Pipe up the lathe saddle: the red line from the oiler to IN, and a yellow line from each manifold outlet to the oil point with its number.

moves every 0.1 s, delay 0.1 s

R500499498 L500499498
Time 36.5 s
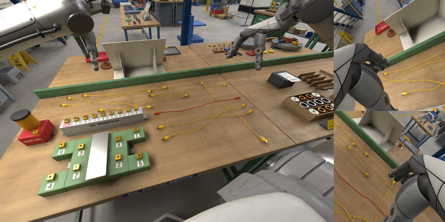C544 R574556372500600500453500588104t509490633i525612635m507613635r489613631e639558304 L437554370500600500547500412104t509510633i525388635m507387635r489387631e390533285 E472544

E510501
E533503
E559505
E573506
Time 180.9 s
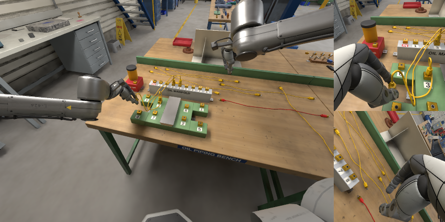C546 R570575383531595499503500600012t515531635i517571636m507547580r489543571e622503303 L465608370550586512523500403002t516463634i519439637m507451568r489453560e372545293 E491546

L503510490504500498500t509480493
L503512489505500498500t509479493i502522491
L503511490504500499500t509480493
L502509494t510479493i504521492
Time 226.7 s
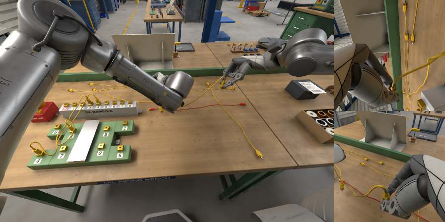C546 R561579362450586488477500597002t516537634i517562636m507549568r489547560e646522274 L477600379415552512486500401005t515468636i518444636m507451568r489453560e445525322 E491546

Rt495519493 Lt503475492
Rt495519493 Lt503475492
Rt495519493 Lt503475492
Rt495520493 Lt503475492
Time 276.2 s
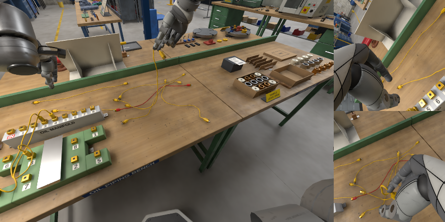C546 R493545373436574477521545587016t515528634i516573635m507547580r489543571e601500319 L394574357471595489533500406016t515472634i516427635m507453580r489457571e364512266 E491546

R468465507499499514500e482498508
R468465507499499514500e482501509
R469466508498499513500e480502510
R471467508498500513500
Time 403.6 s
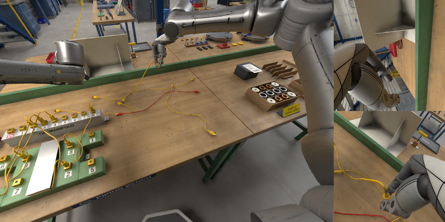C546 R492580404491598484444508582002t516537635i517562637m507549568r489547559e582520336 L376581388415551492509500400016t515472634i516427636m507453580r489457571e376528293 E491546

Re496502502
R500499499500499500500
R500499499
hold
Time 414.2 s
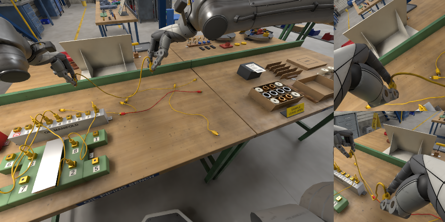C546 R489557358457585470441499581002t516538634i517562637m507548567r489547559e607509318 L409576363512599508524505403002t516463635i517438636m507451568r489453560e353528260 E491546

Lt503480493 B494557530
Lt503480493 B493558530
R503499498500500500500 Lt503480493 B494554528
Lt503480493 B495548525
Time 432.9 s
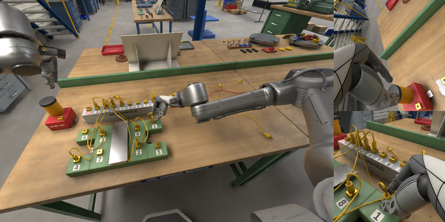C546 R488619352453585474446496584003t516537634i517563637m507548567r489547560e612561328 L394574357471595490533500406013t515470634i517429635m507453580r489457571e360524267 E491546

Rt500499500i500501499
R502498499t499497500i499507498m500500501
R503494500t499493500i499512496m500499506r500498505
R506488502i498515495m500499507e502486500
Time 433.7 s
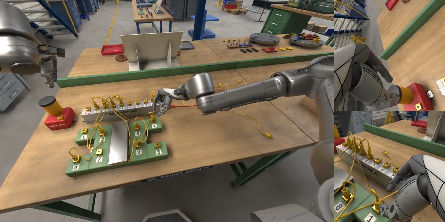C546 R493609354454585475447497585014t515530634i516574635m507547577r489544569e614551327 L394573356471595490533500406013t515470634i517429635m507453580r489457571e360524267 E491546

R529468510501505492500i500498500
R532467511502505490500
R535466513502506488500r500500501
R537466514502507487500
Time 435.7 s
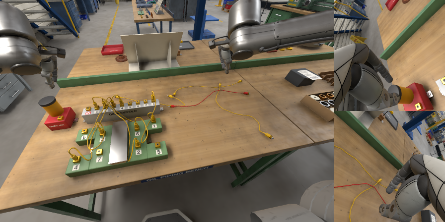C546 R567574384530595500502500600013t515530634i517571636m507547580r489544572e624509306 L394573357471595490533500406013t515470634i517429635m507453580r489457571e360524267 E491546

hold
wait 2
R499500499
hold
hold
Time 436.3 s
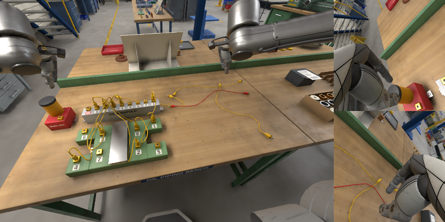C546 R566574384530595500502500600013t515530634i517571636m507547580r489544572e623509306 L394573357471595490533500406013t515470634i517429635m507453580r489457571e360524267 E491546

hold
R505501502499501498500t500498500i500502500 L505500503500501502500t500502500i500498500
R510504506499501496500 L510501508499503504500
R517509512499502493500 L517502515499505507500
R525513516499503491500 L523503520500506510500
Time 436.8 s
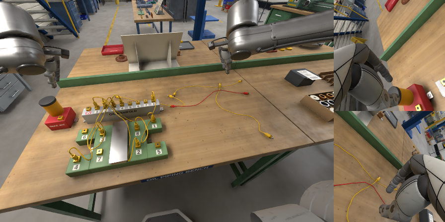C546 R569575386533594499503500600015t515529634i517573636m507547580r489544572e623510308 L396574359468594490531500405015t515471634i517428635m507453580r489457571e361524271 E491546

R532517521499504488500 L530505527499508513500e525503542
R536520524499504486500 L535506531499510515500e532502546
R539521525498505485500e485509519 L537506532499510515500
R539520525498505484500 L536506532499510515500
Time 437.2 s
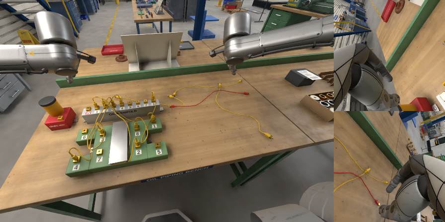C546 R582582394548587494508502600016t515528634i517573636m507547580r489544572e620513312 L407576370451587493519503402016t515472634i517427635m507453580r489457571e371525287 E491546

R537519524499504485500 L534505530500511515500
R535519523499504485500 L533505529500511514500
R536519524499505485500 L533505530500510514500
R537521525499505485500e478521523 L534507531500510515500e543506530
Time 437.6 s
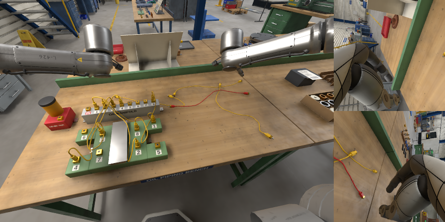C546 R599590405566574487516503599016t515528634i517573636m507547580r489544572e614519320 L422578384432574501503504400016t515472634i517427635m507453580r489457571e387527303 E491546

R537523525499504485500e477524523 L533507531499510515500e543505526
R536524522499503486500e479529522 L531505528499510513500e539507522
R531529516499502489500e487537517 L523504521500508510500e530507516
R525533510500502492500e493543513 L516502514501506507500
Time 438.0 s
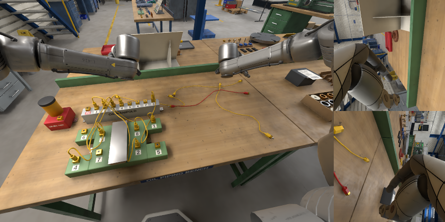C546 R616600416579559480524502597016t515528634i517573636m507547580r489544572e605528328 L436580398419557510488501401016t515472634i517427635m507453580r489457571e405529314 E491546

R517534503500501495500e495536508 L507501507501504504500
R511532498 L502500502
R506523497501499499500
R504515497
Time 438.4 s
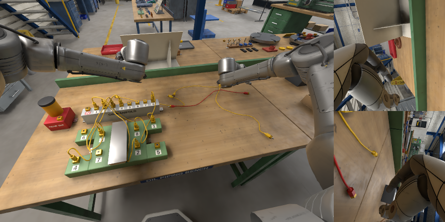C546 R624615418582552477526501597016t515528634i517573636m507547580r489544572e604542332 L440581403415551515483500402016t515472634i517427635m507453580r489457571e410530317 E491546

R501507498
hold
R499499499
hold
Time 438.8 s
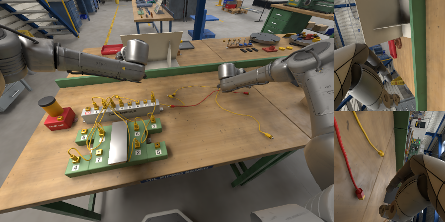C546 R625619418583552478525500597016t515528634i517573636m507547580r489544572e604545332 L440581403416551515482500402016t515472634i517427635m507453580r489457571e410530317 E491546

hold
hold
R499498498 L498499498
R498497498 L497499498
L497499498
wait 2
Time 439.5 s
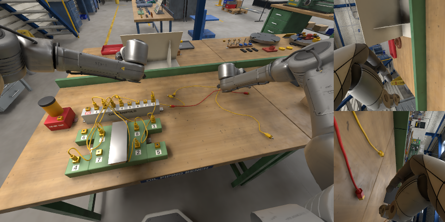C546 R625619418583552478525500597016t515528634i517573636m507547580r489544572e604545332 L440581403416551515482500402016t515472634i517427635m507453580r489457571e410530317 E491546

R502506498500499500500t500501500i499499500
R504514497500497500500t500503500i500497500
R506521496500496500500t501511497i501489497m500500498r500500498
R506525496500496499500t500502500i500497500m500500501r500499500e498515502
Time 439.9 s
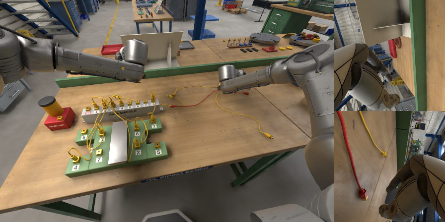C546 R626622418583552480523500597014t515529634i516572636m507547580r489544572e605546332 L440581403416551515482500402016t515472634i517427635m507453580r489457571e410530317 E491546

R504524497i499502501m500500501r500500501
R501518498t499495501i499505501r500500501
R500513498
R499507498
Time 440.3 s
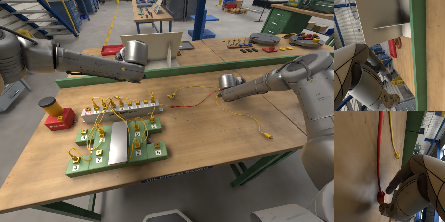C546 R628633417584551483520500598011t515531634i516570636m507547580r489543572e604553332 L440581403416551515482500402016t515472634i517427635m507453580r489457571e410531317 E491546

R499503498
hold
hold
Rt500504499i501495499m500500499r500500499
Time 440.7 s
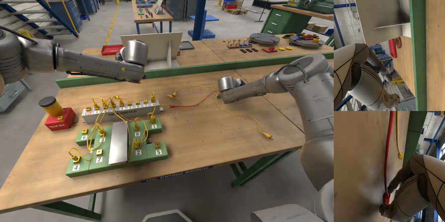C546 R628635417584551483520500598012t515530634i516571635m507547580r489543572e604555333 L440581403416551515482501402016t515472634i517427635m507453580r489457571e410531317 E491546

Rt500508499i501492498m500500498r500500498
R499500499t500505499i501495499m500500499r500500499
R499498498t499499500i500501500
Rt499494501i500506501m500500501r500500501
Rt499496501i499504501
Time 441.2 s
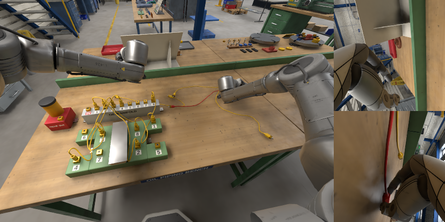C546 R628635417584551483520500598008t516533633i517568635m507547579r489543570e604554332 L440581403416551515482500402016t515472634i517427635m507453580r489457571e410531317 E491546

R499499499i500504501
Rt500501500
R499500499
R499501499
hold
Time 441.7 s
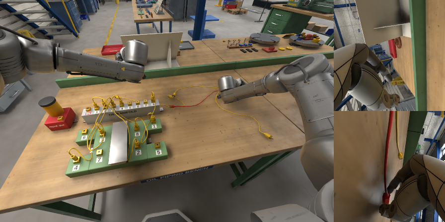C546 R628635417584551483520500598013t515530634i516571635m507547580r489543571e604554332 L440581403416551515482500402016t515472634i517427635m507453580r489457571e410531317 E491546

hold
Rt500503500i500498500
Rt501505500i501496500
Ri501495500
Rt501506500i501494500
Rt501506500i501493500
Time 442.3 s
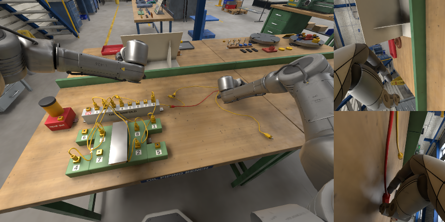C546 R628635418584551483520500598011t515532635i516570636m507547580r489543571e604555333 L440581403416551515482500402016t515472634i517427635m507453580r489457571e410531317 E491546

Rt501507499i501492499
Rt501508499i501491499
R500502498t501508499i501491499
Rt501503499i501495499
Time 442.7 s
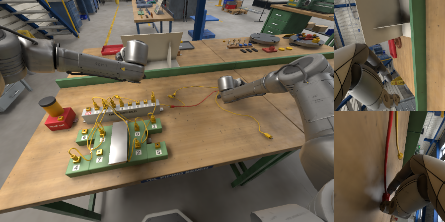C546 R628635418584551483520500598005t516535635i517565637m507547580r489543571e604554333 L440581403416551515482500402016t515472634i517427635m507453580r489457571e410531317 E491546

Rt501513496i502487495m500500499r500500499
Rt502523491i504477490m500500497r500500497
Rt504530488i506470486m500500496
Rt503530488r500500497
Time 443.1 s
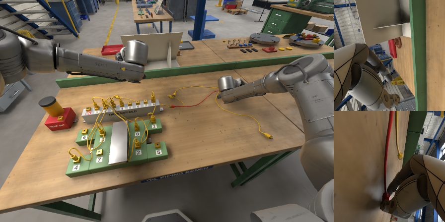C546 R628635418584551483520500598002t516537635i517563636m507547578r489543569e604555333 L440581403416551515482500402016t515472634i517427635m507453580r489457571e410531317 E491546

Rt503529488m500500497r500500497
Rt503529488m500500497r500500497
Rt503529488m500500497r500500497
Rt503529488m500500497r500501497
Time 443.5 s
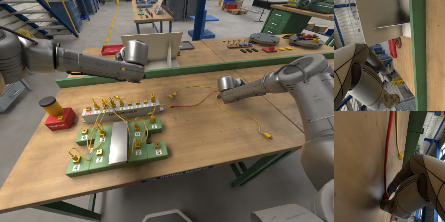C546 R628635418584551483520500598002t516537634i517562636m507547574r489544565e604555333 L440581403416551515482500402016t515472634i517427635m507453580r489457571e410531317 E491546

R500501499t504535483i507466482m500500497r500501497
R500498499t504537482i507464481m500500497
R499493498500500501500t505537482i508464480m500500497r500501498
R499486498t505537482i508463480m500501497
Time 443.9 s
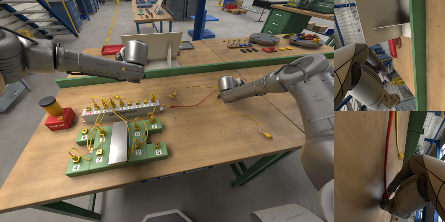C546 R628634417584551483520500598001t516538634i517562636m507548570r489545562e604554332 L440581403416551515482500402016t515472634i517427635m507453580r489457571e410531317 E491546

R497478496501500502500t503530487i506470485r500501498
R494474493501500505500t502522492i504477491m500501498r500501498
R489475489502500509500t501518494i503482493r500501499e511476492
R485479485503500513500t502520493i502480492
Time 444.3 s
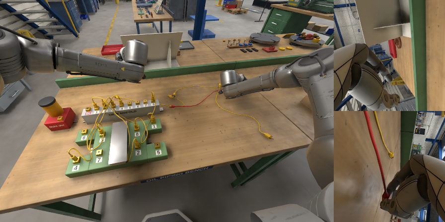C546 R626626416581556484520500598002t516538634i520563636m507549567r489546560e608548330 L440581403416551515482500402016t515472634i517427635m507453580r489457571e410531317 E491546

R482482482503500516500t503524491i502476490
R481483481503501518500t503528489i505473488m500500501
R482484481503501518500t504531486i506470485
R482486481503501518500t505535484i507467483
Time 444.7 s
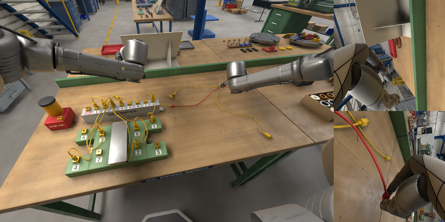C546 R618619409565575487520500598002t516538634i517562636m507549567r489546560e617537322 L440581403416551515482500402016t515472634i517427635m507453580r489457571e410530317 E491546

R481486481503500518500t505538481i508464480
R481486481503500518500t505537481
R481485480504501518500t505537482
R481486480504501519500t505537482
